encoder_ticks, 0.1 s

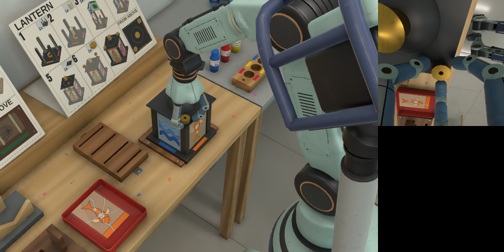R joints 24 7 118 5 47 -170, 349 -156 170, 0 0 -100, -80 59 0, 35, tips 0 -25 147, 22 12 147, -22 13 146. Torso joints 235. Base. Camera 59 656 1099, 22 -63 -74, -94 -33 0
2318,2123,3387,2107,2585,108,35,0,-25,147,22,12,147,-22,13,146,235,0,0,2048

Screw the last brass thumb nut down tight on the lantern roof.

2318,2123,3387,2107,2584,111,28,0,-20,147,17,10,147,-18,11,146,235,0,0,2048
